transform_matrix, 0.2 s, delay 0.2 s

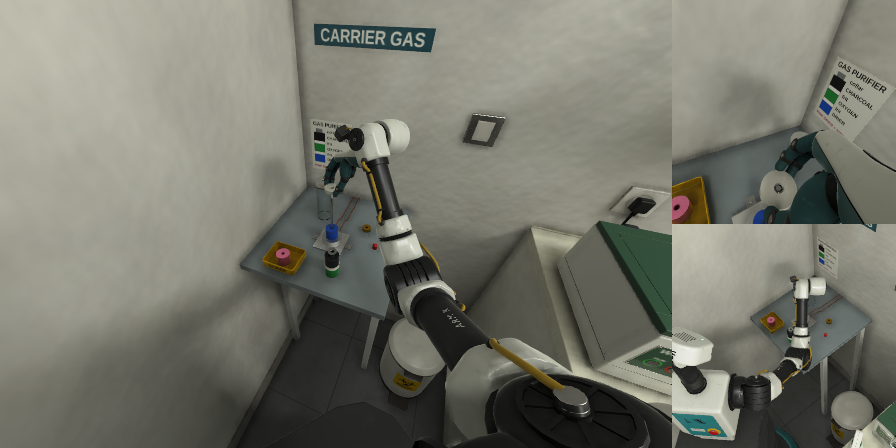R 625 -285 224, 3 40 -92, 100 -8 0, 38, tips 15 20 124, 24 73 125, 7 73 125, -10 43 56, -22 42 51. Base. Head -25 40. Camera 84 -40 618, 67 -32 -67, -42 -91 1
matrix: 0.075 0.997 0.032 0.625 0.913 -0.082 0.400 -0.285 0.402 -0.001 -0.916 0.224; gripper: 0.038; thumb: 0.015 0.020 0.124; index: 0.024 0.073 0.125; middle: 0.007 0.073 0.125; ring: -0.010 0.043 0.056; little: -0.022 0.042 0.051
base: 0.000 0.000 0.000
head: -0.433 0.704

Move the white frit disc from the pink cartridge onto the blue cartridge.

matrix: 0.076 0.997 0.032 0.625 0.913 -0.082 0.401 -0.285 0.402 -0.001 -0.916 0.176; gripper: 0.023; thumb: 0.016 0.032 0.121; index: 0.023 0.067 0.124; middle: 0.006 0.067 0.124
head: -0.432 0.704
